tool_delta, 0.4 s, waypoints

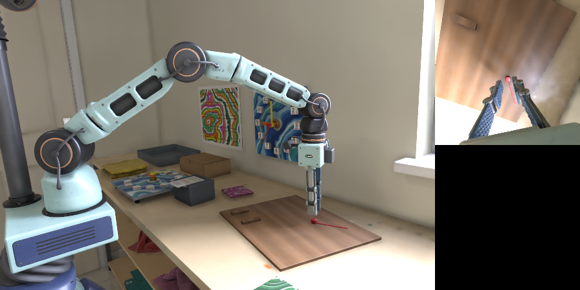R 250 342 813, 0 100 0, 52 0 85, 27. Base. Camera 404, -1 18 98, 100 7 0

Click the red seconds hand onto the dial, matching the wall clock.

R498501520 B500500500
